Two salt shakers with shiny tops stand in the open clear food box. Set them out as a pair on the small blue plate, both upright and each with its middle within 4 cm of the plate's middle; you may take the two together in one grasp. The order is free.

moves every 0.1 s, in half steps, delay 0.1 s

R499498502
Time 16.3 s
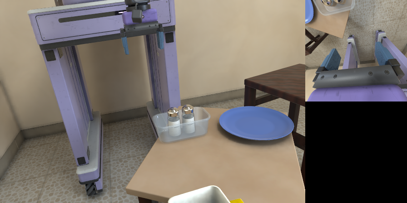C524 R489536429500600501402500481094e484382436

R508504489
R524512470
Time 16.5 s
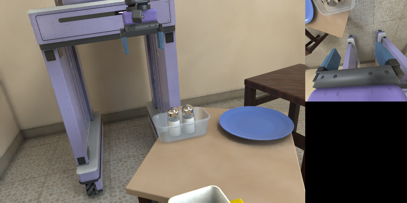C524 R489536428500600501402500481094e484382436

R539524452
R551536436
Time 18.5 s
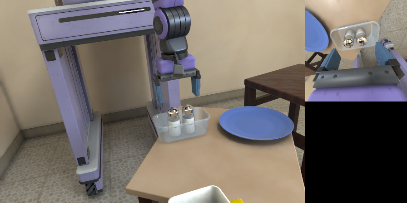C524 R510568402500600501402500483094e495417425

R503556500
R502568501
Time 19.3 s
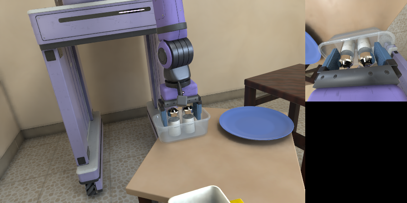C524 R511585402500600500401500483078e497433423

R502496501500500500460
R500494500500500500460
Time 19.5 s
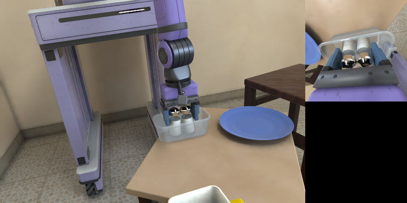C524 R511585402500600500401500483075e498433423

R499490502500500500460
R499486502
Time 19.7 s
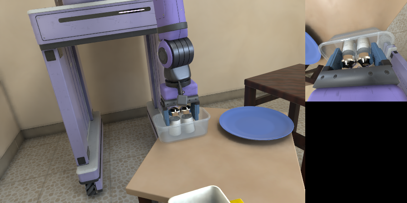C524 R511585402500600500401500483075e498433423

R499472502
R500454503
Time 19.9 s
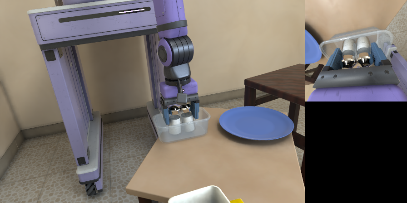C524 R510583402500600500401500483075e498432423

R503432500
R504422501
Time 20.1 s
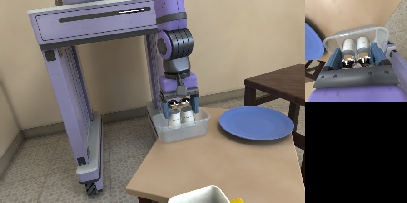C524 R511578402500600500401500483075e497428424

R514430500
R522452501
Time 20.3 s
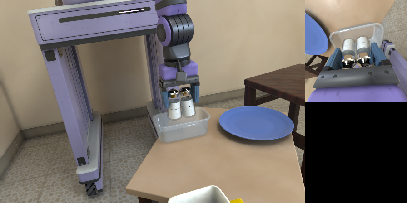C524 R512568402500600500401500483075e497417426

R516476502
hold
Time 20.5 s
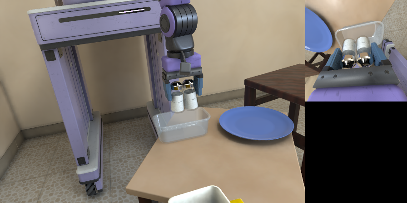C524 R514565402500600500401500483075e498415427

hold
hold
R499496502
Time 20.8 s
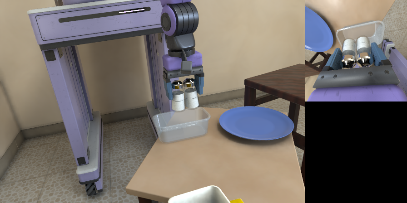C524 R514565402500600500401500483075e498415428

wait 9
R523488499
R550482499
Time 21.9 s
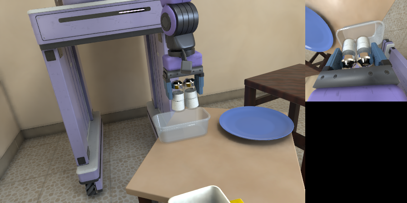C524 R516564402500600500401500483075e499415429

R576484500
R593490500
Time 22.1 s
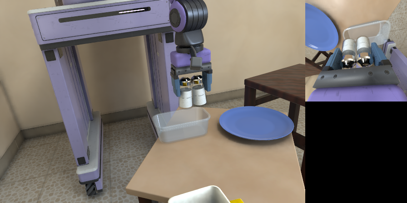C524 R524563402500600500401500483075e504415432

R603494500
R604498498500500497500
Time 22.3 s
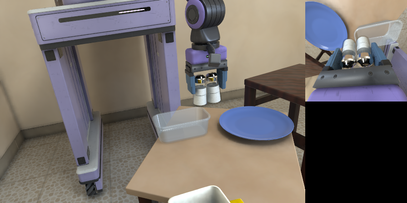C524 R536563402499600500401499483075e510418437

R603506497
R599518499
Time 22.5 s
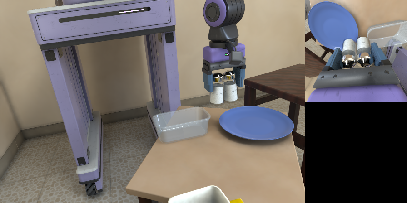C524 R544563401500600500401500483075e512419438

R586538500
R572560500
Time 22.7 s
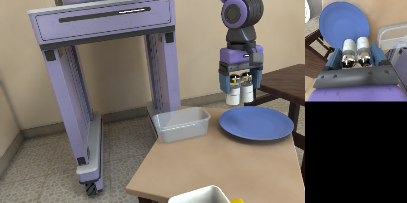C524 R555566401500600500401500483075e517425442

R543572501
R519570501
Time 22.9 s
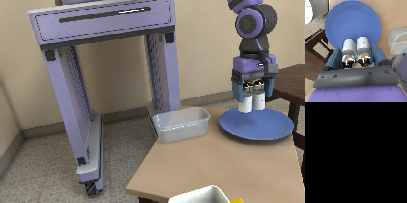C524 R562574401500600500401500483075e520435444

R506554499
R500532500
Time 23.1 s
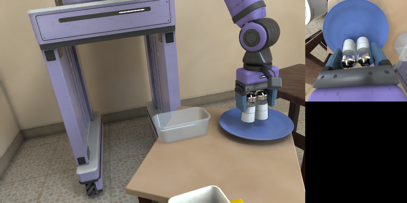C524 R564583401500600500401500483075e522447445

R497512500
hold
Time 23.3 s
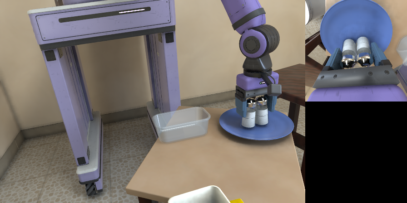C524 R564585401500600500401500483075e521449445

hold
hold
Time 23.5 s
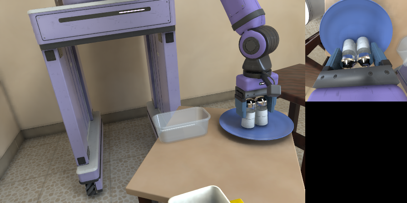C524 R564585401500600500401500483075e521449444

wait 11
R497496500500500500520
hold
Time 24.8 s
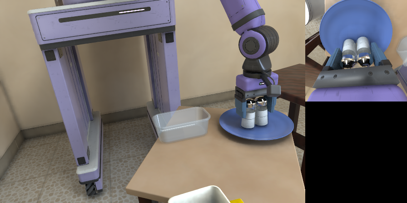C524 R563585401500600500401500483075e521449444

hold
hold
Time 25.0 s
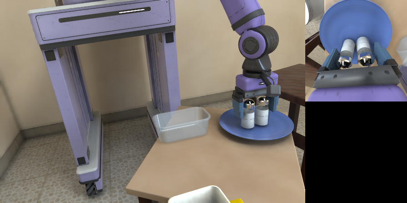C524 R563585401500600500401500483094e521449444

R499492502
R499474502
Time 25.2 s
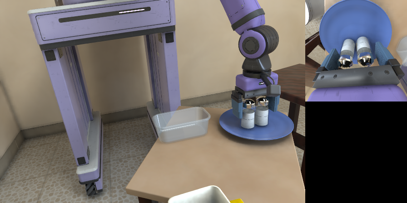C524 R563584401500600500401500483094e521449444

R500454500
R499434502
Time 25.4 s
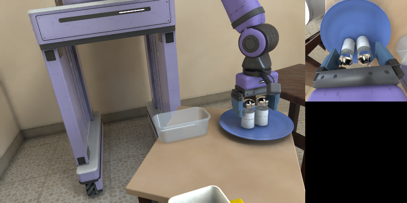C524 R563582401500600500401500483094e521447444

R499420502
R499414502
